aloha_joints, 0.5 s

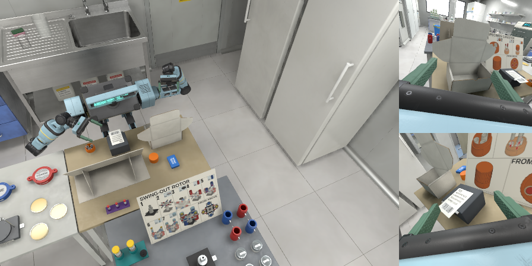R joints 111 62 -16 144 -91 66 39, 448 -161 146, 63 72 -29, 73 -67 -9, 110. L joints 24 73 101 140 -72 73 26, 347 365 231, 93 -35 -7, -35 -94 -4, 110. Torso joints 114. Base. Camera 1647 -79 1483, -55 30 -78, 42 90 5
[0.422, 1.271, 1.769, 2.438, -1.260, 1.280, 0.447, 1.00, 1.943, 1.080, -0.288, 2.506, -1.588, 1.160, 0.682, 1.00, 0.114, 0.000, 0.000, 0.000]

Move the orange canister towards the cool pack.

[0.422, 1.271, 1.769, 2.438, -1.260, 1.280, 0.447, 1.00, 1.921, 1.139, -0.250, 2.464, -1.434, 1.212, 0.544, 0.90, 0.114, 0.000, 0.000, 0.000]
